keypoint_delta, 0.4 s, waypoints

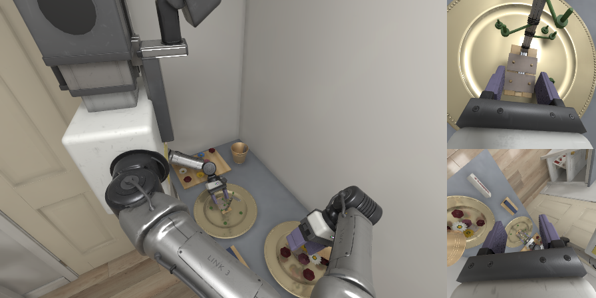R 206 566 265, -57 82 -11, -81 -58 -9, 60. L -16 946 685, 35 69 -63, -88 0 -48, 57. Base. Camera 975, 0 66 75, 100 0 0

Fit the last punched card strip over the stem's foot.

R501501500498499501499498501 L500499499487502494513502510 B499500500
